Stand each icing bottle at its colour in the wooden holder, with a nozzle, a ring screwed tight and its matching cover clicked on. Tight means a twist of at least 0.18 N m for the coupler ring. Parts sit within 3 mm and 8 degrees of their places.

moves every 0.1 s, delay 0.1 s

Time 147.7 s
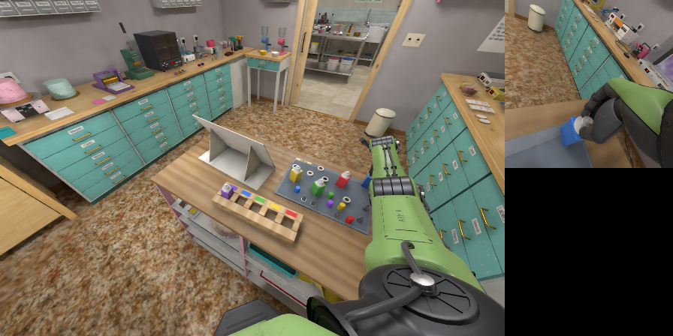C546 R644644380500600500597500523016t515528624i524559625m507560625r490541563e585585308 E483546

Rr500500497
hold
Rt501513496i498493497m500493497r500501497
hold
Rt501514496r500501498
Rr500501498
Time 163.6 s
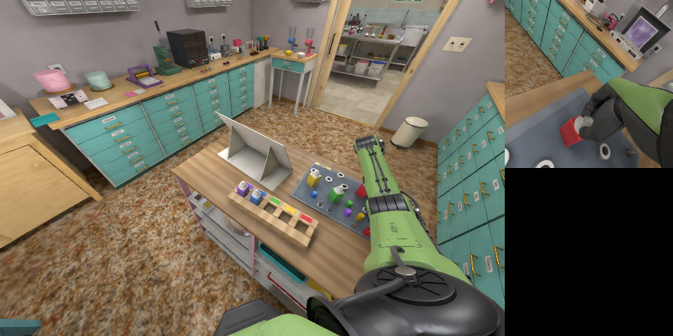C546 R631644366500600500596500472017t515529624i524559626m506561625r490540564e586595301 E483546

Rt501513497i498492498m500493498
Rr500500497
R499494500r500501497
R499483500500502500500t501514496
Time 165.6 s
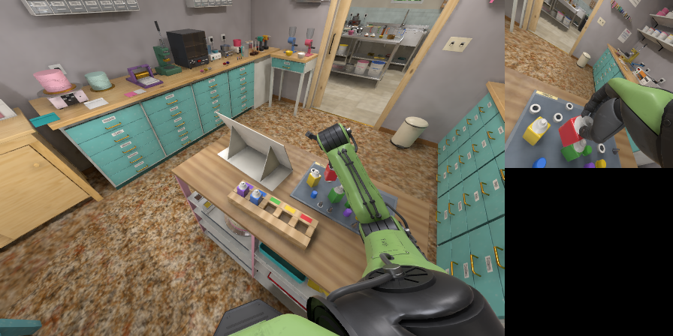C546 R579615367511599506580488559015t515529624i524559626m506560625r490544556e583607292 E483546

R448502490499479502500
R448503488498479502500
R449503486498479502500
R449502485498478502500
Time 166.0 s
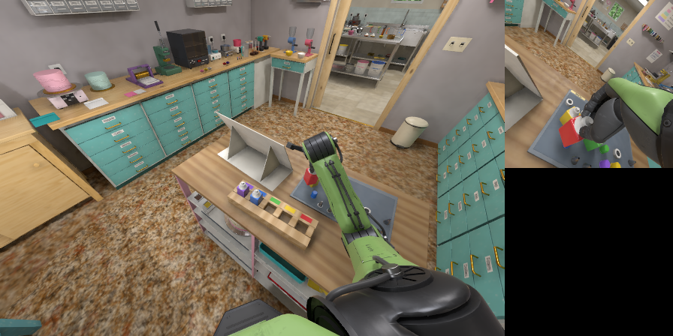C546 R557616363506600507558491581015t515529625i523559626m506560625r490544556e573615291 E483546

R449502483498478502500
R450503481498477502500
R451503479499477501500
R452502477499476501500
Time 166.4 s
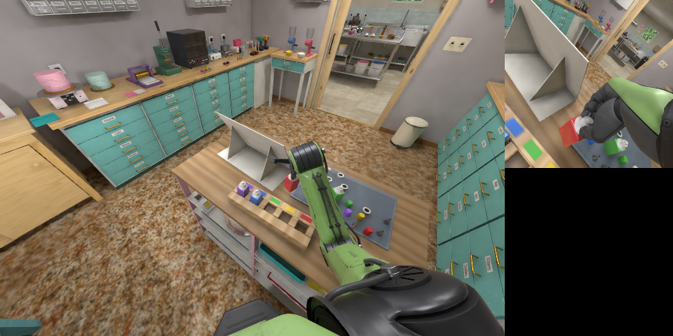C546 R537618356502600506528494596015t515529625i523559626m506560625r490544556e559623288 E483546

R453502475499476501500
R453503474499476501500
R454504473498476501500
R455507472498475500500
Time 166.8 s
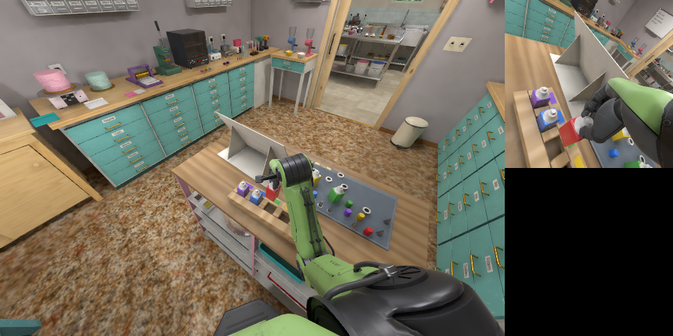C546 R517619345500600505493495600015t515529625i523559626m506560625r490544556e543630282 E483546

R460513474497477500500
R468521478496481499500
R476525483497485499500
R483523487499489500500
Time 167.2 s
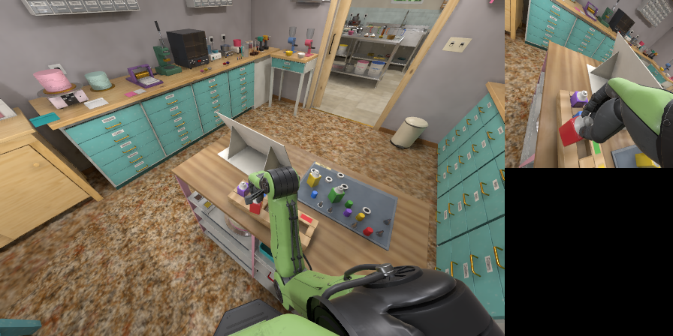C546 R502626336500600501463499593015t515529625i523559626m506560625r490544556e526633271 E483546

R489515492500494500500
R495506496
R498501499
R499500500500500500500
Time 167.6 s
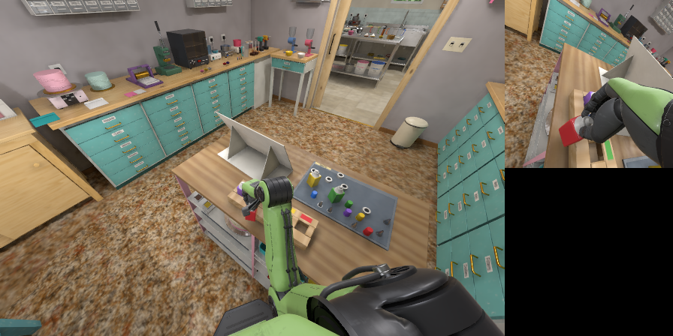C546 R498631333500600500456500590015t515529625i523559626m506560625r490544556e522635263 E483546

hold
hold
B500500497
R500499500 B500500486
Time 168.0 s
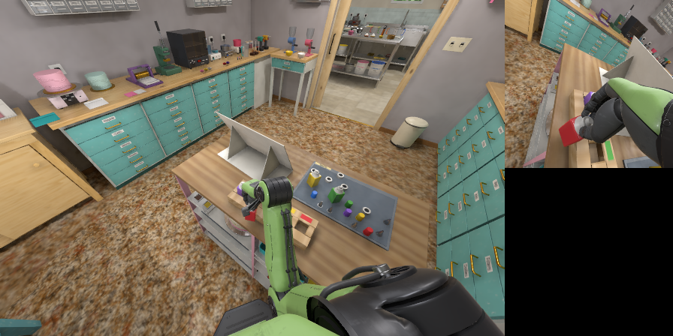C546 R498631333500600500456500590015t515529625i523559626m506560625r490544556e521635263 E483546

B500500469
R501499500 B500500453
B500500442
R501499499 B500500433
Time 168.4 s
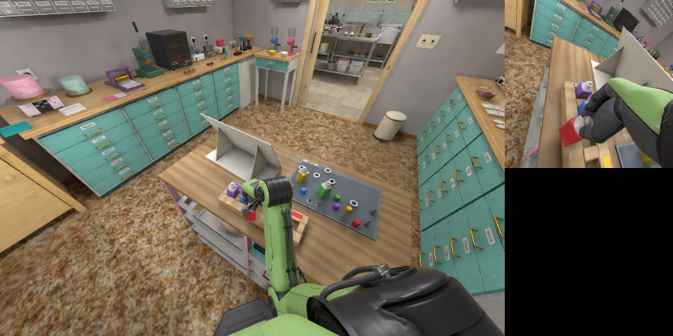C546 R498631333500600500456500590015t515529625i523559626m506560625r490544556e521635263 E483546

B500500428
B500500428
B500500432
B500500439
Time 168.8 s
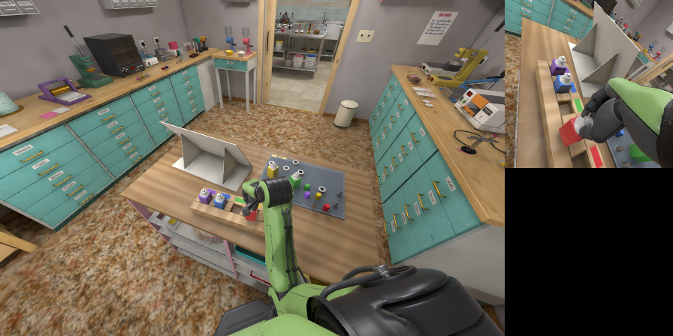C546 R498631333500600500456500590015t515529625i523559626m506560625r490544556e520635263 E483546

Rt499518495i499491497m500490496 B500500449
B500500463
B500500479
hold
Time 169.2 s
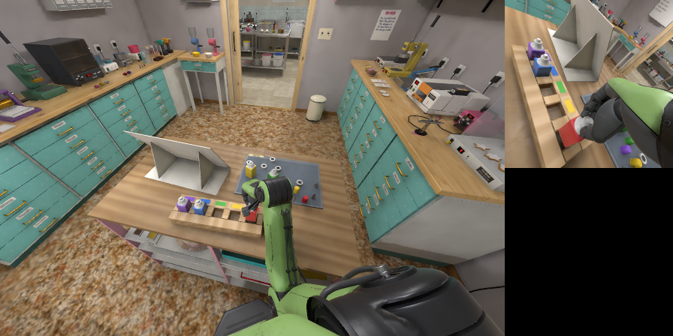C546 R498631333500600500456500590015t513529625i524558625m506560626r490544556e521635263 E483546

R499500500t502518494i498493497m499490495
hold
hold
R500499500
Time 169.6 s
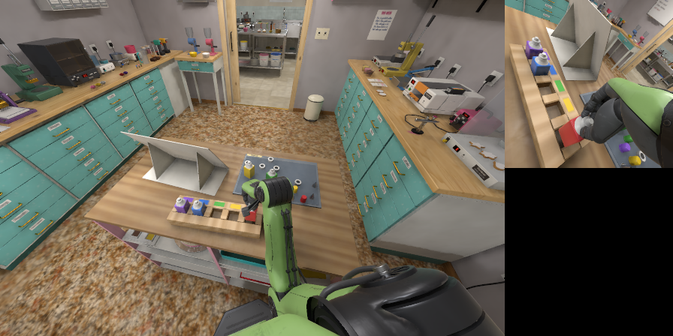C546 R498631332500600500456500590015t513529624i524558625m505560625r490544556e522635262 E483546

hold
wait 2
R500500500
R499503500
R498505499500499500500
